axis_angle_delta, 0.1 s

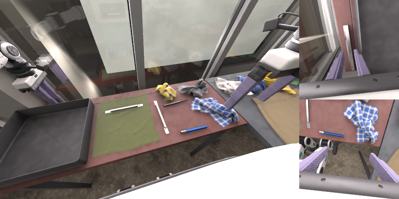R 277 -390 1024, 0 0 -100, 0 -100 0, 128. L 624 398 866, 0 -1 -100, -100 -1 0, 30. Base. Head -14 49. Camera 146 -19 1279, 64 -16 -75, -25 -97 0

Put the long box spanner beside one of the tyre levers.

right position: 0.0 0.0 0.0
left position: 0.0 0.0 -1.6; rotation: 0.79 -0.59 0.15 0.1
base: 0.0 0.0 0.0
